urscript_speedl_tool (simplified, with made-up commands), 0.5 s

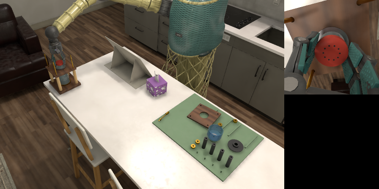R -592 1034 1479, -1 100 0, -98 -1 -20, 55. Base. Camera 1250, 0 67 74, 100 -1 0

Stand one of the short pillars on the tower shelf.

speedl(in_tool([-0.001, 0.000, 0.001, 0.00, 0.00, 0.02]), a=5)
rq_move(82)
set_base([0.000, 0.000, 0.000])
